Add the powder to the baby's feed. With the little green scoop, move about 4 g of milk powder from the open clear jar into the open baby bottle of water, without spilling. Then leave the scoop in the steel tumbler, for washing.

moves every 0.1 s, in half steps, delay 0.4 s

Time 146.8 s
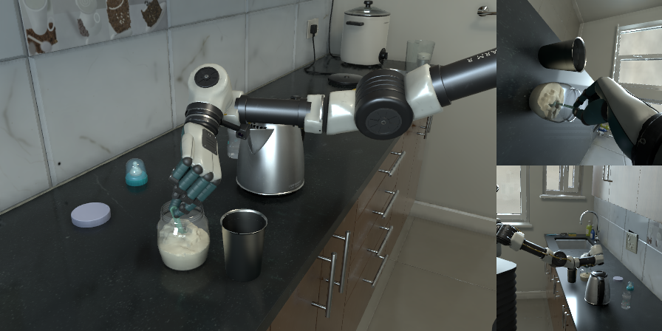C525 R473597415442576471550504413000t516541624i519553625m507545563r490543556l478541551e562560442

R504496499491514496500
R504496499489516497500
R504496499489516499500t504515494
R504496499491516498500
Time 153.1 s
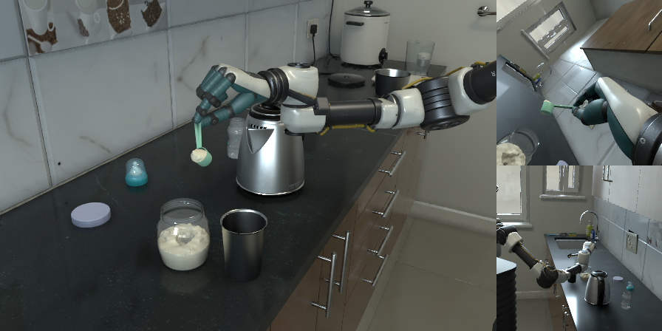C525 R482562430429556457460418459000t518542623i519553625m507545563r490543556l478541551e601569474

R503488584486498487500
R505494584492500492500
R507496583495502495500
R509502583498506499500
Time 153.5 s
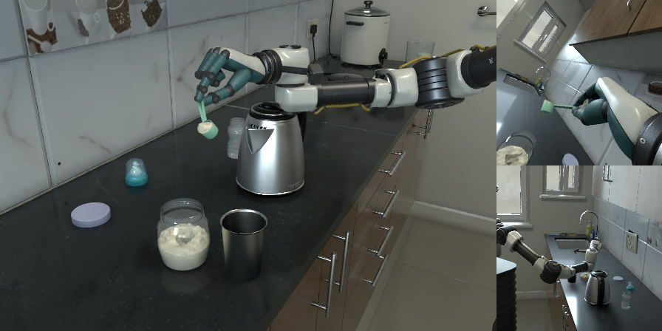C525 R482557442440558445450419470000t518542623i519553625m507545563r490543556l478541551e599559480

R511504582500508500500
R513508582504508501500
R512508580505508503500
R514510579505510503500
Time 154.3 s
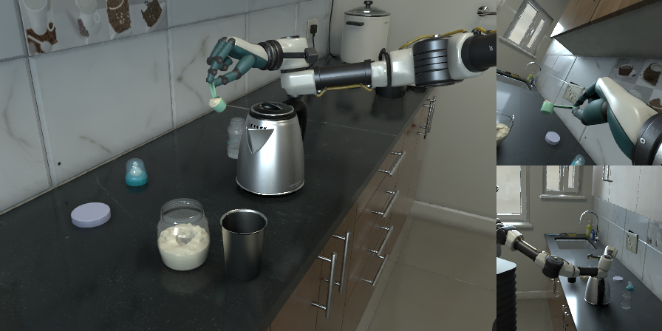C525 R484558477438558446445420477000t518542623i519553625m507545563r490543556l478541551e600550485

R524518572504518505500
R526520572504518505500
R528518571505518505500
R530522570503520503500
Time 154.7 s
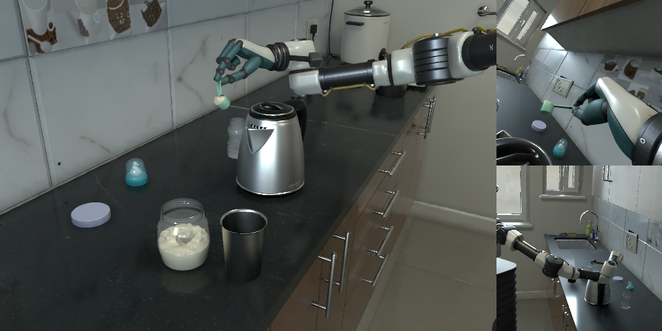C525 R487562494432558454445419479000t518542623i519553625m507545563r490543556l478541551e600549485

R534524567503520503500
R535526565502520501500
R537524564502522501500
R538524562504522501500
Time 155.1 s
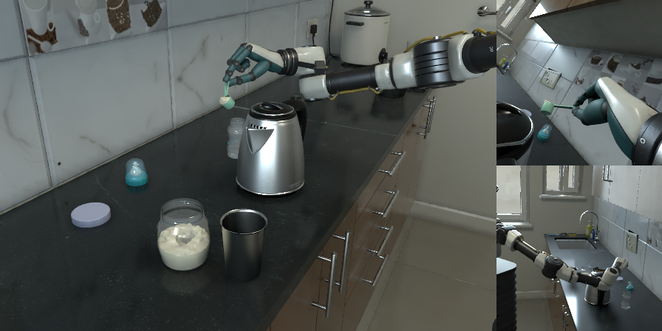C525 R492567511425556465446417484000t518542623i519553625m507545563r490543556l478541551e601551485

R539526558507522502500
R533522549509522504500
R525518539511518503500e481510483
R519510522509512502500e477508486
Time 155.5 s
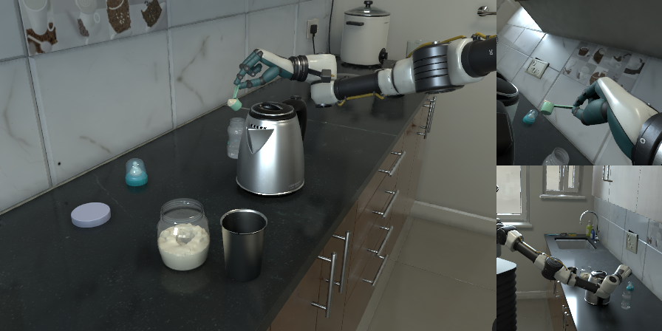C525 R498573526420555477445417491000t518542623i519553625m507545563r490543556l478541551e600553483

R512506507504508501500e482506488
R508500498
R504494493502502499500
hold
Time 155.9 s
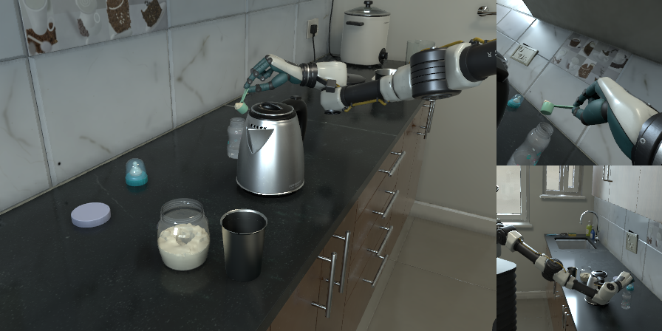C525 R503578538417555492446416493000t518542623i519553625m507545563r490543556l478541551e598555482

hold
hold
hold
hold
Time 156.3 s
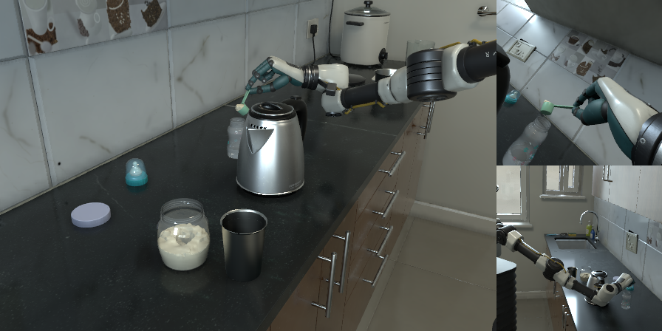C525 R504579539416555495446416493000t518542623i519553625m507545563r490543556l478541551e596556480

hold
hold
hold
hold
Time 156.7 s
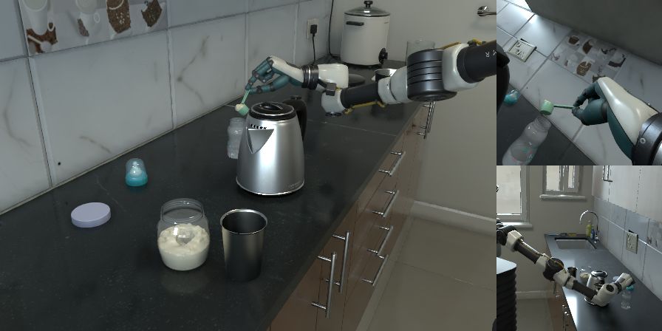C525 R504579539416555495446416493000t518542623i519553625m507545563r490543556l478541551e596556480

hold
hold
hold
hold
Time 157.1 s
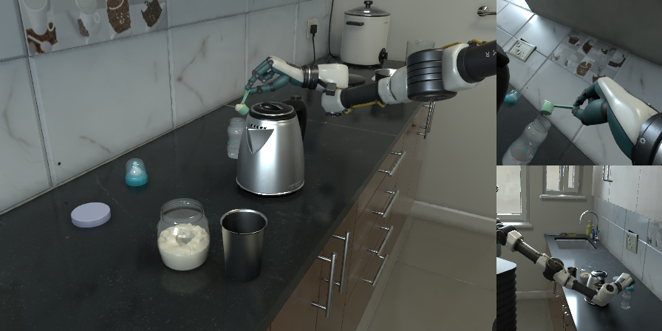C525 R504579539416555495446416493000t518542623i519553625m507545563r490543556l478541551e596556480

hold
hold
Rt505515495i500484493
hold
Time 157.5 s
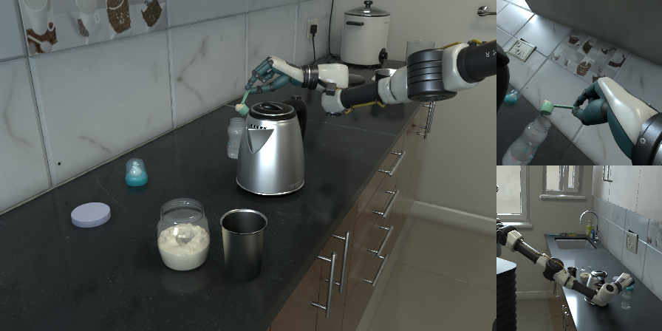C525 R504579539416555495446416493000t518542623i519553625m507545563r490543556l478541551e596556480

hold
Rt504515494i503486494
hold
hold
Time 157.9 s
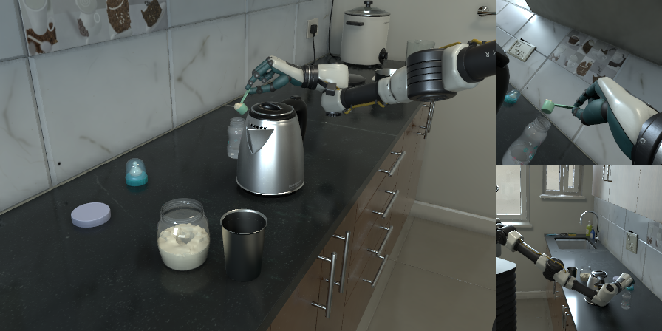C525 R504579539416555495446416493000t518541624i516553625m507545563r490543556l478541551e596556480

Rt501515494i501484493
hold
hold
Ri503485494
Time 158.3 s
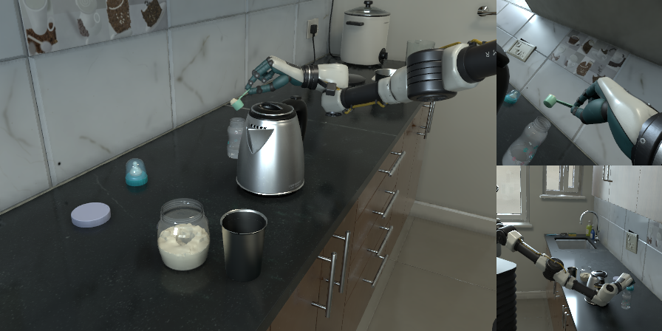C525 R504579539416555495446416493000t520542624i518553625m507545563r490543556l478541551e596556480

hold
hold
hold
hold
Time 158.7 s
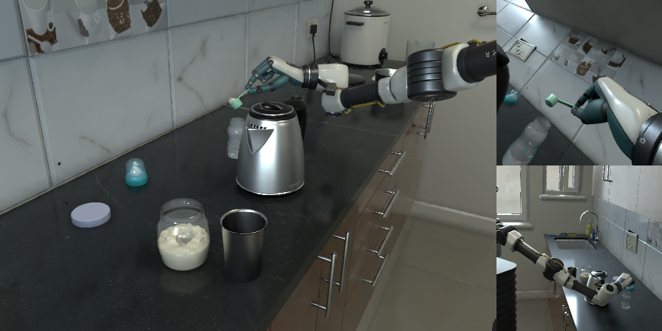C525 R504579539416555495446416493000t519542624i516553625m507545563r490543556l478541551e596556480

Rt501514494i502484493
hold
hold
hold
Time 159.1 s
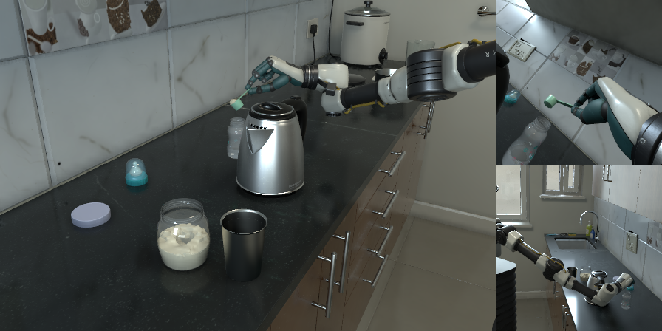C525 R504579539416555495446416493000t519542624i517554625m507545563r490543556l478541551e596556480

hold
Rt500515494
hold
hold
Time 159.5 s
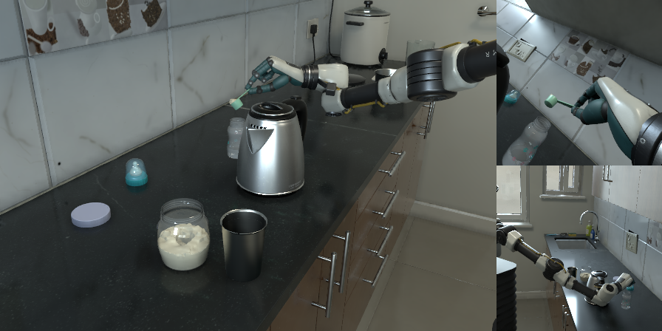C525 R504579539416555495446416493000t519541624i516553625m507545563r490543556l478541551e596556480

hold
hold
hold
hold
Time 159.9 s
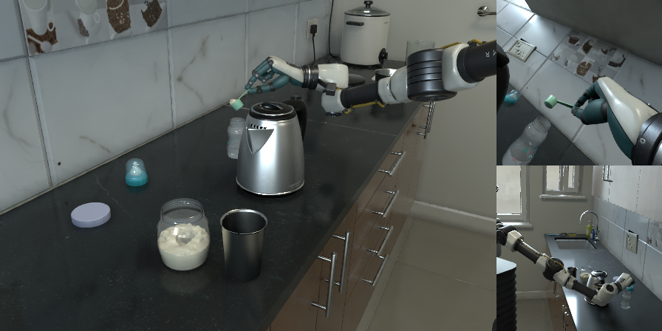C525 R504579539416555495446416493000t518542624i516553625m507545563r490543556l478541551e596556480

Rt499514494
hold
R508494492504500501500
R513496494513500501500
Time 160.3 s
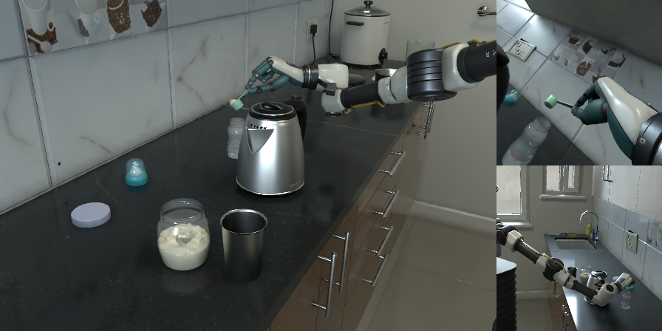C525 R504579539416555495446416493000t518542624i516553625m507545563r490543556l478541551e596556480

R516500498522498498500e512498505
R516500498526498497500e517498510
R515498496526498497500e522496512
R513496494522498498500e525494514
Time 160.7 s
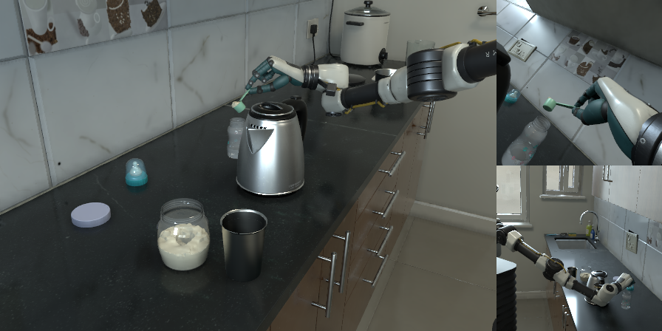C525 R504580539416555496446416491000t517541624i516553625m507545563r490543556l478541551e596556480

R510496493518498497500e520494511
hold
hold
hold
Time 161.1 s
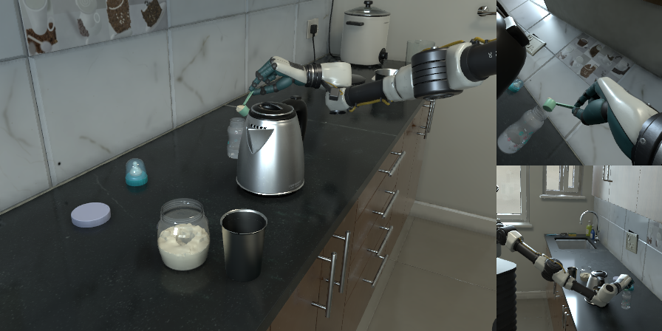C525 R506581541417556504445420476000t517541624i516553625m507545563r490543556l478541551e599555482

hold
hold
hold
hold
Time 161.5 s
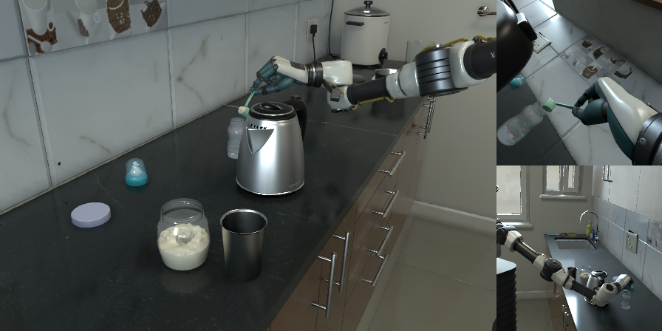C525 R507581541418557507444422471000t517541624i516553625m507545563r490543556l478541551e602554484

hold
hold
hold
Rt499514494i503484493
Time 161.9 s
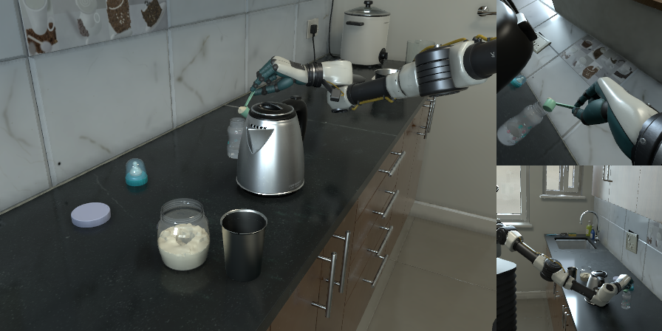C525 R507581541418557507444422471000t517541624i516553625m507545563r490543556l478541551e602554484

hold
hold
hold
hold
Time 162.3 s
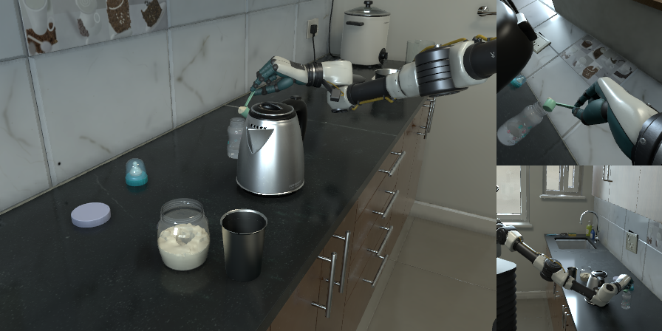C525 R507581541418557507444422472000t517541624i517553625m507545563r490543556l478541551e602554484

hold
hold
hold
hold
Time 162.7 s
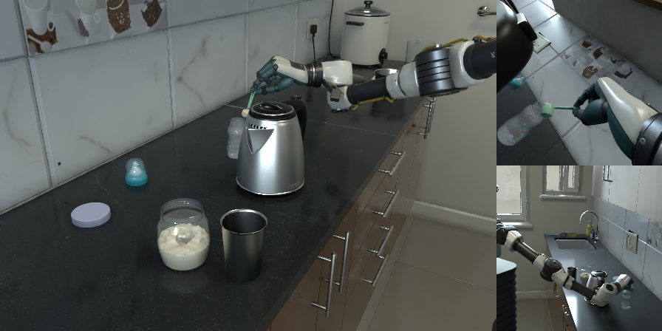C525 R507581541418557507444422472000t516541623i518553625m507545563r490543556l478541551e602554484

hold
hold
hold
hold
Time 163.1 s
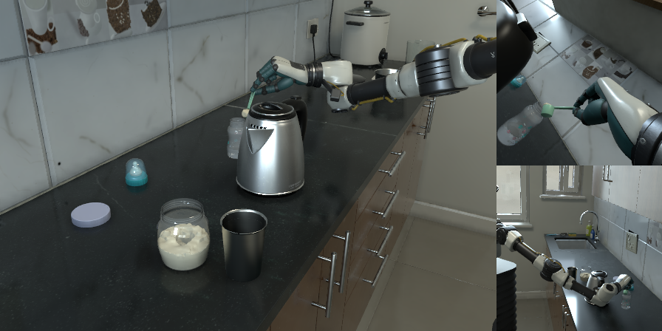C525 R507581541418557507444422472000t516541623i518553625m507545563r490543556l478541551e602554484

hold
Rt501514495
hold
hold
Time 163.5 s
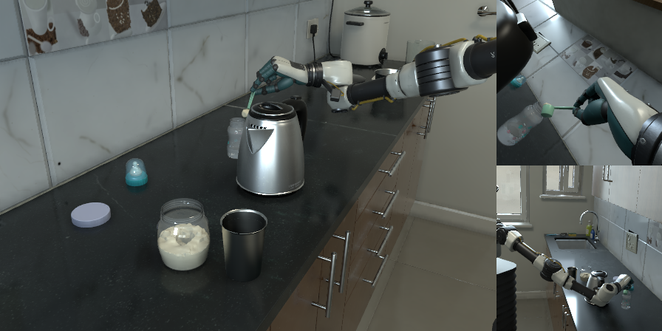C525 R507581541418557507444422472000t516541623i518553625m507545563r490543556l478541551e602554484

hold
hold
hold
hold
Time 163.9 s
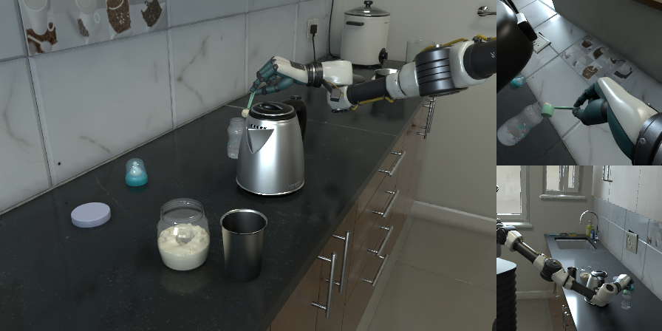C525 R507581541418557507444422472000t516541624i518553625m507545563r490543556l478541551e602554484

hold
hold
hold
Rt502515494
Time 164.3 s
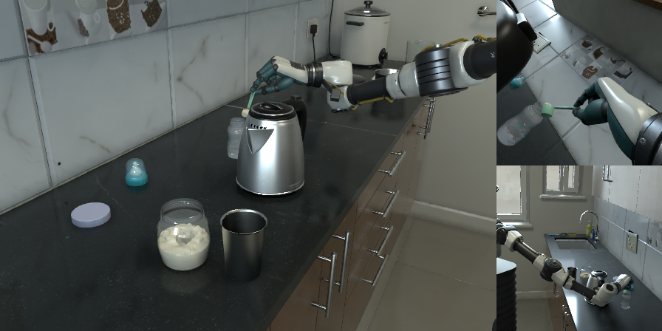C525 R507581541418557507444422472000t516541624i518553625m507545563r490543556l478541551e602554484

hold
hold
hold
hold
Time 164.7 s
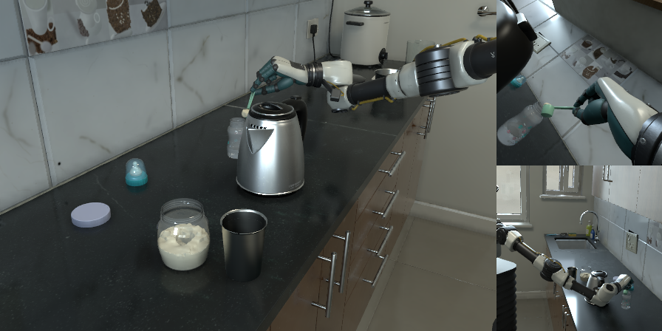C525 R507581541418557507444422472000t516541624i518553625m507545563r490543556l478541551e602554484

hold
hold
hold
hold
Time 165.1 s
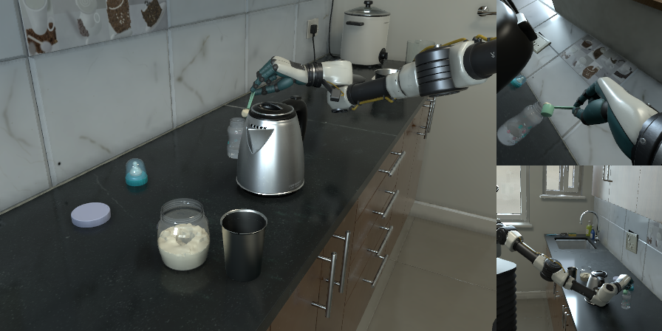C525 R507581541418557507444422472000t516541624i518553625m507545563r490543556l478541551e602554484

hold
hold
hold
hold
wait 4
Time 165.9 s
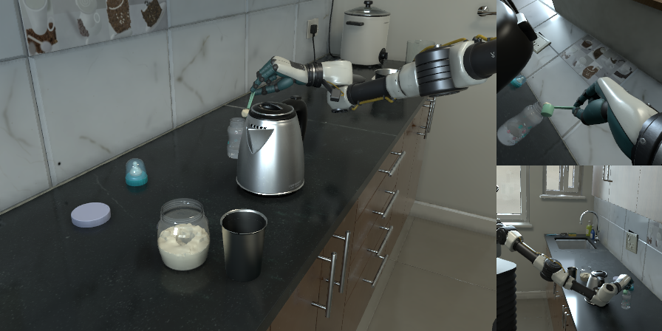C525 R507581541418557507444422472000t516541624i518553625m507545563r490543556l478541551e602554484

hold
hold
hold
hold
Rt503515494
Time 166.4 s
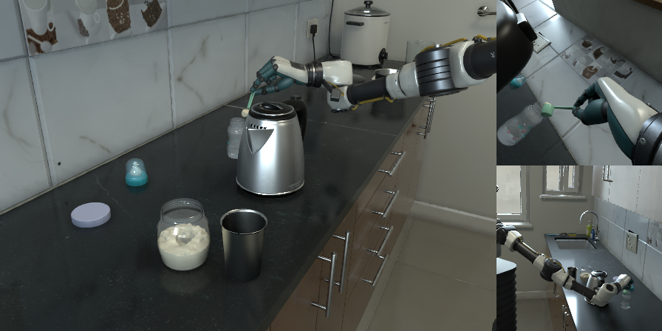C525 R507581541418557507444422472000t516541624i518553625m507545563r490543556l478541551e602554484

hold
hold
hold
hold
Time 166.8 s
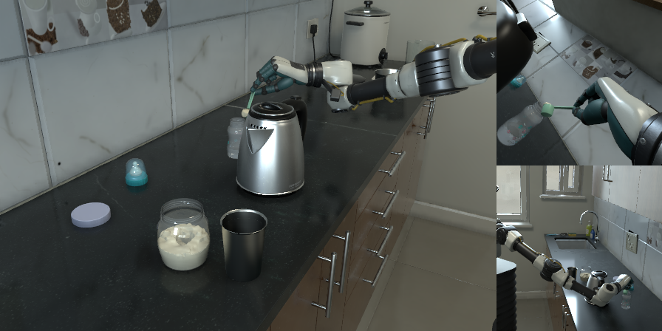C525 R507581541418557507444422472000t516541624i518553625m507545563r490543556l478541551e602554484

hold
hold
hold
hold
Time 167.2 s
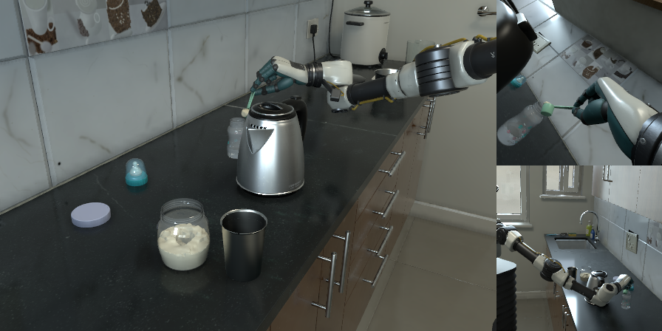C525 R507581541418557507444422472000t517541624i518553625m507545563r490543556l478541551e602554484

hold
hold
hold
hold
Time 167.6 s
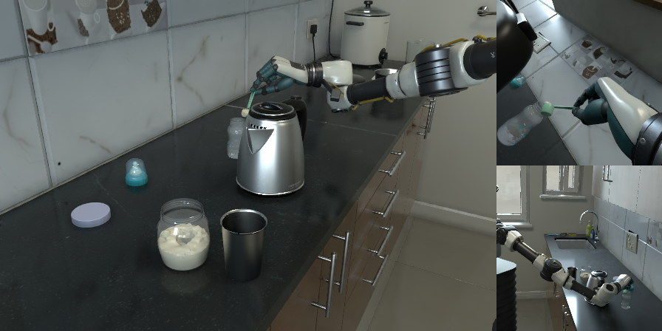C525 R507581541418557507444422472000t517541624i518553625m507545563r490543556l478541551e602554484

hold
hold
hold
hold
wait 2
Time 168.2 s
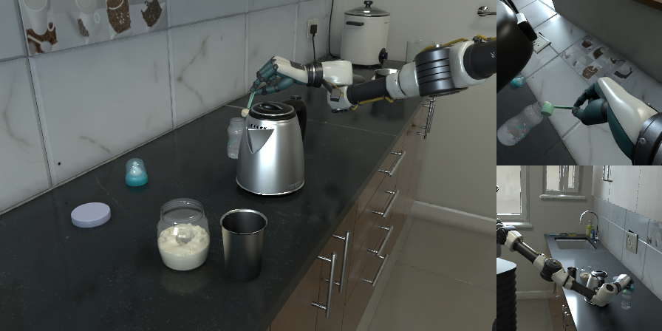C525 R507581541418557507444422472000t517541624i518553625m507545563r490543556l478541551e602554484

hold
hold
hold
hold
hold
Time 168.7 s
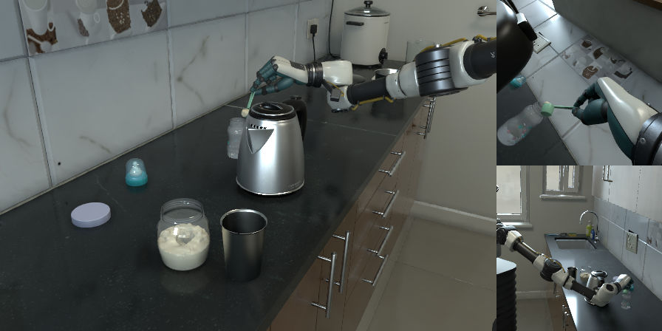C525 R507581541418557507444422472000t517541624i518553625m507545563r490543556l478541551e602554484

hold
hold
hold
hold
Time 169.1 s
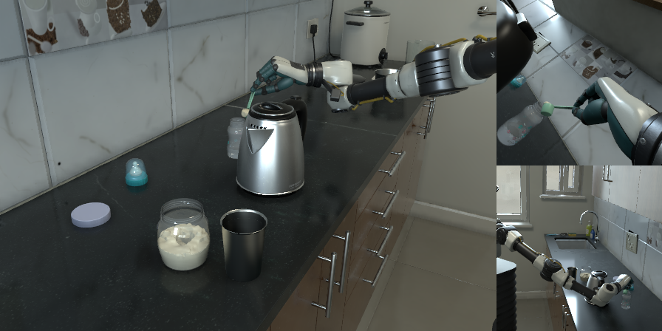C525 R507581541418557507444422472000t517541624i518553625m507545563r490543556l478541551e602554484

hold
hold
hold
hold
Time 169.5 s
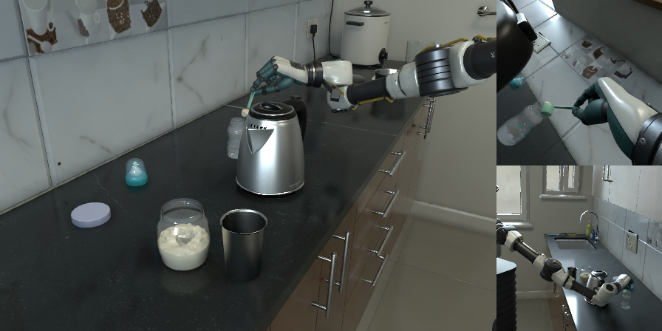C525 R507581541418557507444422472000t517541624i518553625m507545563r490543556l478541551e602554484

hold
hold
hold
hold
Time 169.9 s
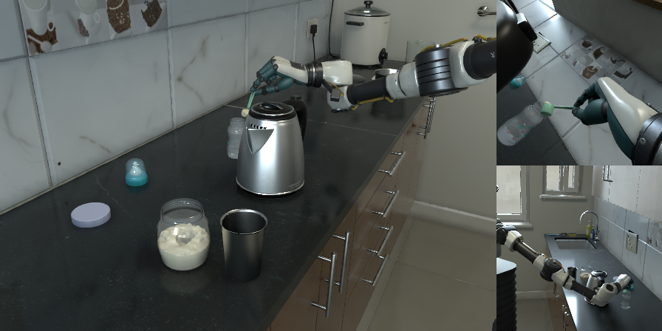C525 R507581541418557507444422472000t517541624i518553625m507545563r490543556l478541551e602554484

hold
hold
hold
hold
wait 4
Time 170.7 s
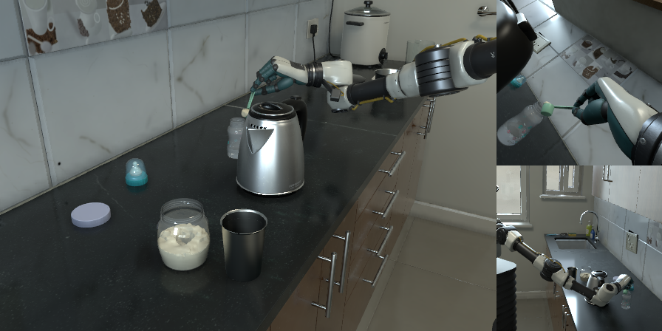C525 R507581541418557507444422472000t517541624i518553625m507545563r490543556l478541551e602554484

hold
hold
hold
hold
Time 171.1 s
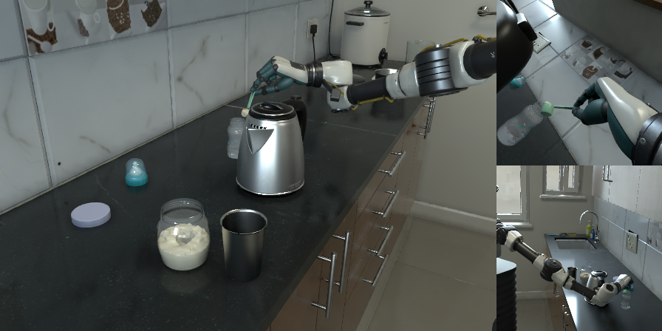C525 R507581541418557507444422472000t517541624i518553625m507545563r490543556l478541551e602554484

hold
hold
hold
hold
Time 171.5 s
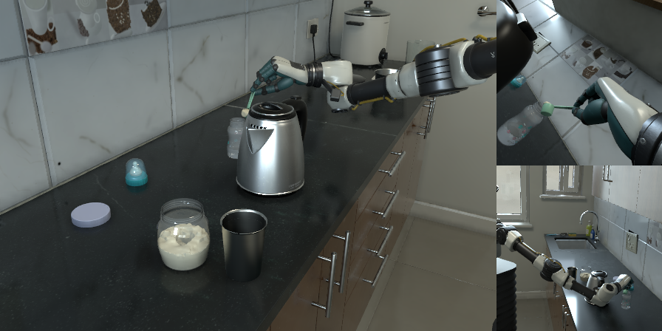C525 R507581541418557507444422472000t517541624i518553625m507545563r490543556l478541551e602554484

hold
hold
hold
hold
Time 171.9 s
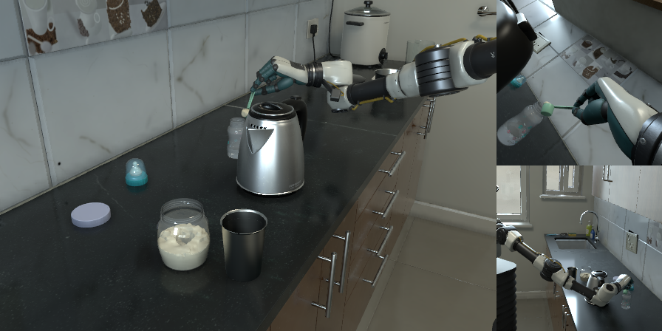C525 R507581541418557507444422472000t517541624i518553625m507545563r490543556l478541551e602554484

hold
hold
hold
hold
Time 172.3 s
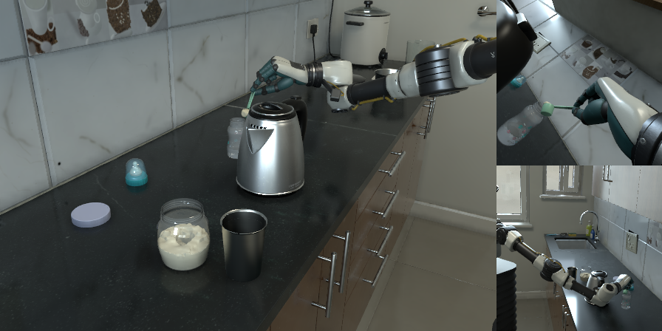C525 R507581541418557507444422472000t517541624i518553625m507545563r490543556l478541551e602554484

hold
hold
hold
hold
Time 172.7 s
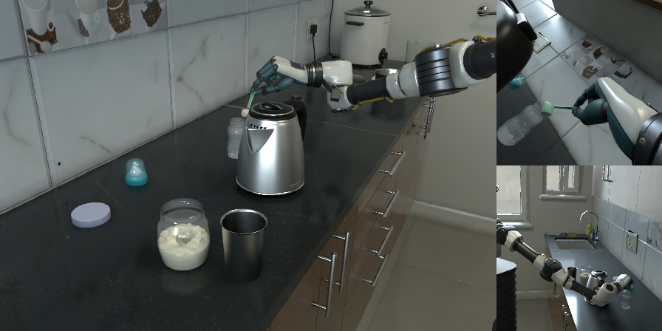C525 R507581541418557507444422472000t517541624i518553625m507545563r490543556l478541551e602554484

hold
hold
hold
hold
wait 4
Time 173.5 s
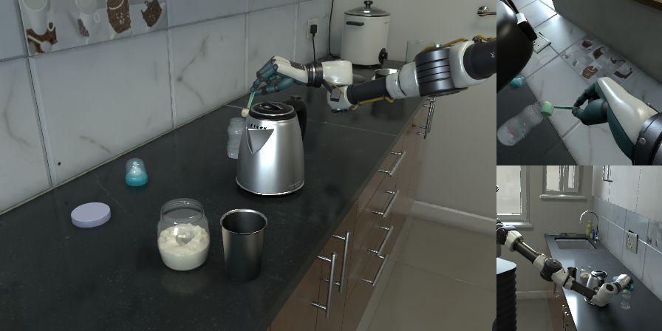C525 R507581541418557507444422472000t517541624i518553625m507545563r490543556l478541551e602554484

hold
hold
hold
hold
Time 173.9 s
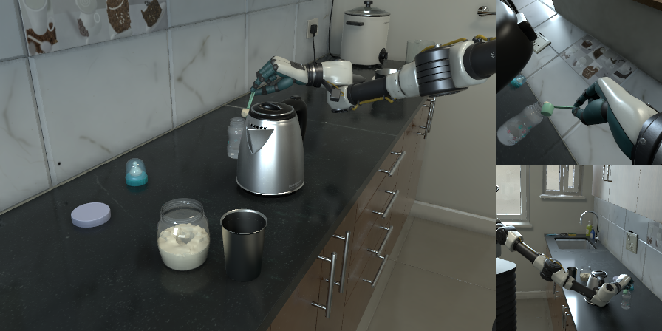C525 R507581541418557507444422472000t517541624i518553625m507545563r490543556l478541551e602554484

hold
hold
hold
hold
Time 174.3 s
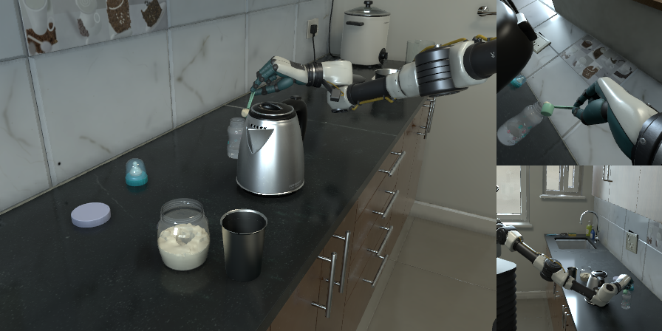C525 R507581541418557507444422472000t517541624i518553625m507545563r490543556l478541551e602554484

hold
hold
hold
hold
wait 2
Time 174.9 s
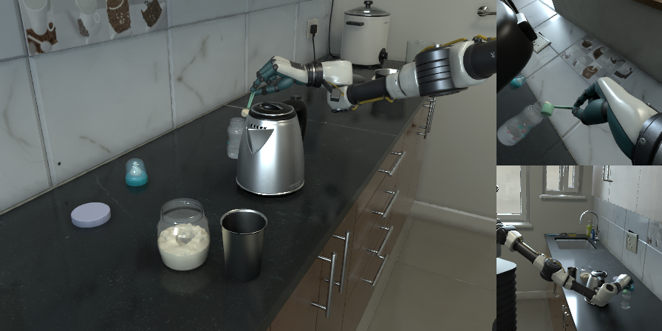C525 R507581541418557507444422472000t517541624i518553625m507545563r490543556l478541551e602554484

R495484491500500494500
R487476491503500489500
R482472488510498483500
R485478483515496481500
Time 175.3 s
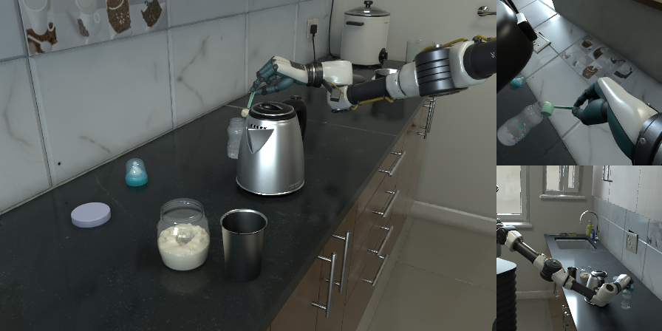C525 R507581541418557507444422472000t517541624i518553625m507545563r490543556l478541551e602554484

R487478483518494482500
R491484482520494484500
R491486482520492484500
R492488479522492483500
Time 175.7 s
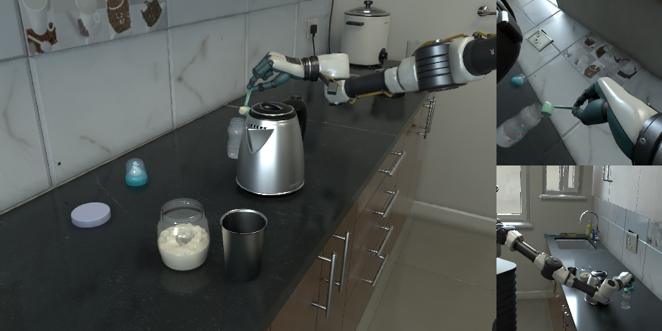C525 R504579541422562508439427469000t517541624i518553625m507545563r490543556l478541551e602551485

R492488479520492484500
R492490477522490483500
R489486476523490485500
R489490474525490485500
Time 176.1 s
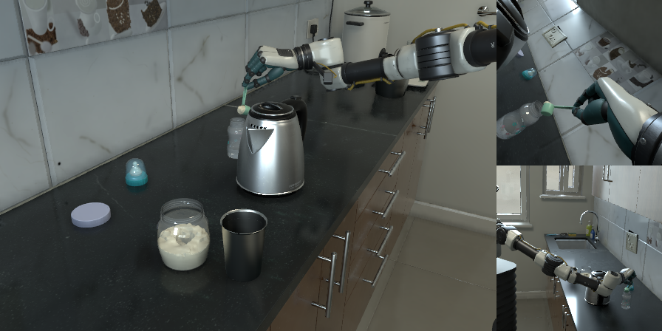C525 R501576540430570513433440457000t517541624i518553625m507545563r490543556l478541551e601546487

R490492474524490483500
R492492473524490483500
R492492473525488485500
R492494473525488485500
